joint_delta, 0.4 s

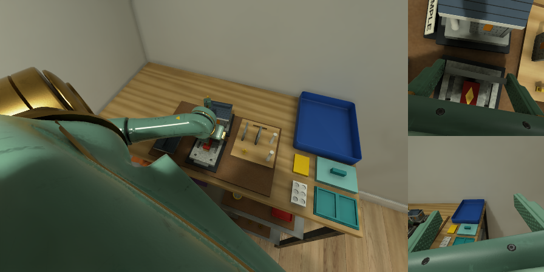R joints -20 46 59 112 -80 79 -76, 357 -467 475, 79 61 -7, 61 -79 9, 110. L joints 3 44 -28 114 39 -91 -89, 398 335 84, 44 20 -87, 42 -91 0, 91. Torso joints 462. Base. Head 46 55. Camera 81 51 669, 40 41 -82, 71 -70 0

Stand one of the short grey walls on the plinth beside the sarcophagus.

L506507520540544443515500 B500500500
